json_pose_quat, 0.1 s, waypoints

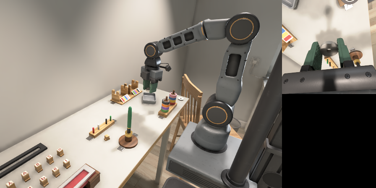R 383 3 151, 0 1 -100, -96 29 0, 34. Base. Camera 46 704 494, 43 -79 -44, -86 -51 7
{"arm": {"position": [0.383, 0.003, 0.151], "rotation": [0.003, -0.597, 0.802, 0.001], "gripper": 0.034}, "base": [0.000, 0.000, 0.000]}

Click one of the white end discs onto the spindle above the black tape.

{"arm": {"position": [0.307, -0.063, 0.138], "rotation": [0.001, -0.597, 0.803, -0.002], "gripper": 0.000}, "base": [0.000, 0.000, 0.001]}
